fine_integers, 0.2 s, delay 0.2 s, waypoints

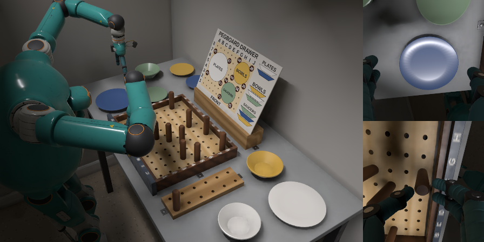R 354 -127 126, 0 -1 -100, -95 -32 1, 26, tips 0 -23 145, 12 20 147, -12 20 146. L 374 316 166, 0 0 -100, 0 -100 0, 126, tips 0 75 145, 12 -74 147, -12 -74 147. Base. Camera 199 -1130 974, 24 74 -62, 95 -32 -2
35420,-12710,12615,25392,-18303,38,2560,0,-2256,14529,1152,2027,14680,-1151,2002,14648,37428,31575,16622,-31395,-32,-19,12610,0,7513,14545,1152,-7404,14655,-1151,-7404,14655,0,0,0

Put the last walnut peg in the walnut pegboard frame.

35606,-13683,14415,25361,-18422,-161,3195,0,-2575,14527,1152,2452,14678,-1151,2346,14644,37368,31535,16583,-31427,-23,-1,12610,0,7513,14545,1152,-7404,14655,-1151,-7404,14655,48,-31,2
